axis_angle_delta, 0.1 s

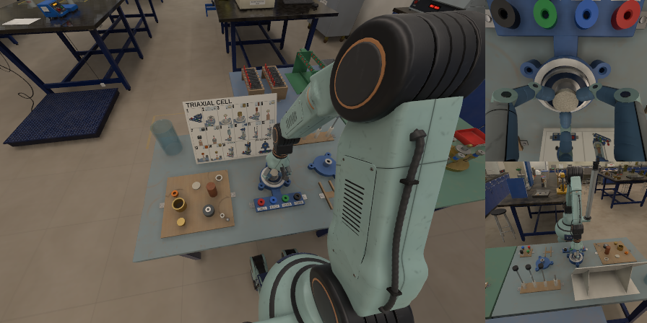R 391 -1 48, 0 1 -100, 50 87 1, 35, tips 0 -27 132, 22 12 132, -22 12 132. Base. Camera 44 198 683, 56 -9 -82, -16 -99 0

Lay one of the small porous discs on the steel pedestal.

position: 0.0 0.0 0.0; gripper: 4.3; thumb: 0.0 -0.5 0.0; index: 0.4 0.2 0.0; middle: -0.4 0.2 0.0
